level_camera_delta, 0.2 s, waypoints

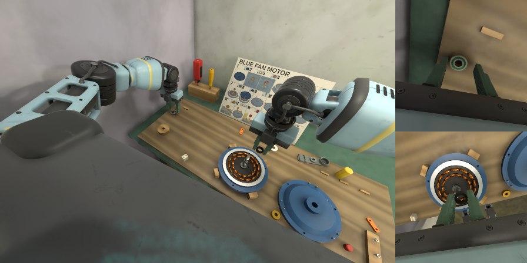R 211 399 259, 0 100 0, 79 0 -62, 23. L -132 522 601, -1 100 0, 88 0 -48, 49. Base. Camera 574, 0 77 64, 100 0 0

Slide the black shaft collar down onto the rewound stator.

R472500497500500500495 L500499501500500500500
